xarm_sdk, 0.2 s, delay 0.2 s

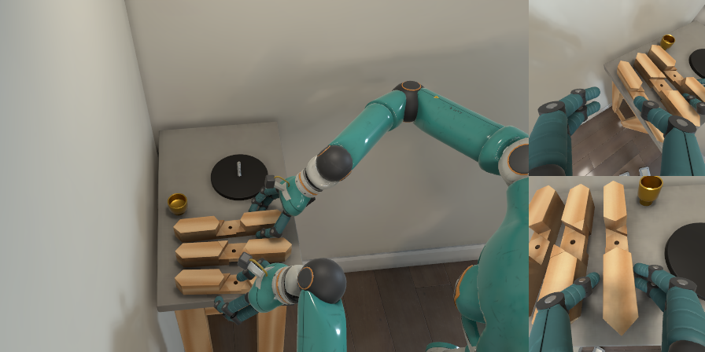R 600 -125 26, 61 23 -76, 36 -93 0, 47, tips 0 -33 145, 12 31 146, -12 31 146. L 587 108 134, 66 -17 -73, -25 -97 1, 47, tips 0 33 146, 12 -31 147, -12 -31 147. Base. Camera 417 574 1047, 15 -62 -77, -97 -24 0
right.set_servo_cartesian([600.1, -125.1, 26.5, -179.9, -40.6, 20.9])
right.set_gripper_position(316)
right.move_thumb(0.0, -32.9, 145.1)
right.move_index(11.5, 31.1, 146.1)
right.move_middle(-11.5, 31.1, 146.1)
left.set_servo_cartesian([587.5, 108.5, 133.9, 179.3, -43.3, -13.8])
left.set_gripper_position(316)
left.move_thumb(0.0, 32.7, 145.7)
left.move_index(11.5, -31.3, 146.6)
left.move_middle(-11.5, -31.3, 146.6)
base.move(0.0, 0.0, 0.0)

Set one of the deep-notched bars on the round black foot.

right.set_servo_cartesian([600.1, -125.1, 26.7, -179.9, -40.7, 20.9])
right.set_gripper_position(228)
right.move_thumb(0.0, -25.9, 145.1)
right.move_index(11.5, 24.3, 146.1)
right.move_middle(-11.5, 24.3, 146.1)
left.set_servo_cartesian([587.5, 108.5, 133.8, 179.3, -43.3, -13.9])
left.set_gripper_position(318)
left.move_thumb(0.0, 32.3, 146.0)
left.move_index(11.5, -31.8, 146.9)
left.move_middle(-11.5, -31.8, 146.9)
base.move(0.0, -0.1, 0.0)
